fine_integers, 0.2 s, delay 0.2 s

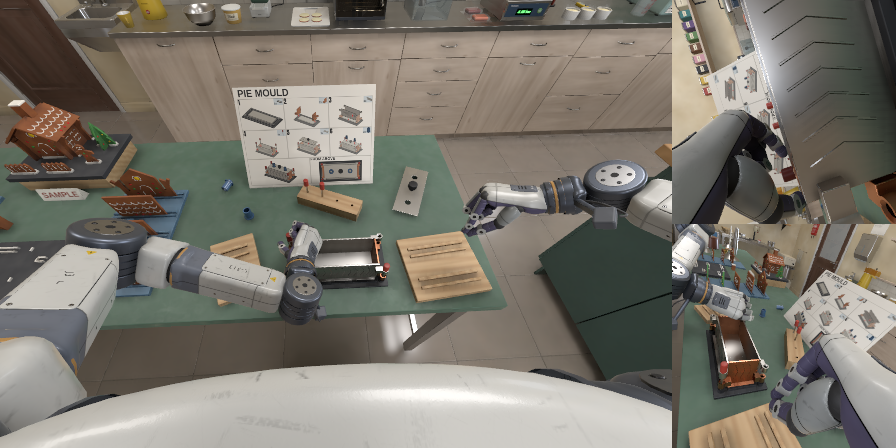R 410 -297 198, -14 45 -88, 60 75 28, 0, tips 15 37 124, 19 48 125, 6 44 68, -10 41 61, -21 40 55. L 475 94 90, 65 62 -45, -70 71 -3, 27, tips 15 -18 125, 15 -75 126, 6 -44 74, -10 -40 65, -22 -40 58. Base. Head -3 55. Camera 122 -4 646, 57 -3 -82, -5 -100 0
41008,-29734,19753,-8492,-26703,-5688,0,1472,3686,12363,1864,4812,12467,621,4357,6834,-970,4086,6086,-2136,4007,5476,47456,9404,9014,-8001,19057,4547,2686,1482,-1762,12458,1532,-7535,12560,644,-4362,7350,-987,-4002,6491,-2182,-3970,5825,0,0,0,-510,9611

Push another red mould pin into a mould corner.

40999,-29738,19754,-8493,-26704,-5688,0,1480,4089,12257,1800,5013,12461,610,4352,6884,-979,4102,6076,-2069,4022,5544,49860,8257,12241,-7938,19781,4169,2650,1541,-1745,12444,1547,-7607,12555,644,-4385,7360,-994,-3987,6544,-2148,-3930,5915,0,7,-1,-521,9607
